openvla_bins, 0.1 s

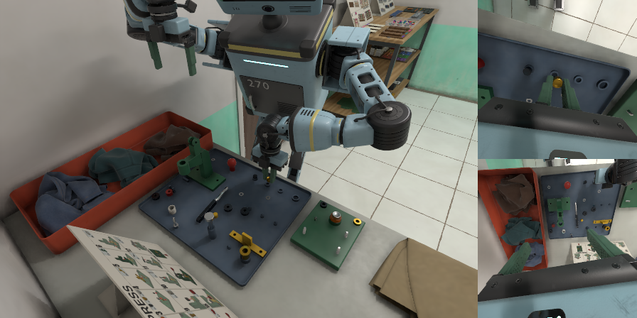R -175 -250 719, 5 77 64, 87 28 -40, 110. L 107 66 935, 5 77 63, 78 37 -50, 18. Base. Camera 701, -5 -77 -64

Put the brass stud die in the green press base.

128 128 128 128 128 128 255 139 129 117 129 128 128 1 128 128 128
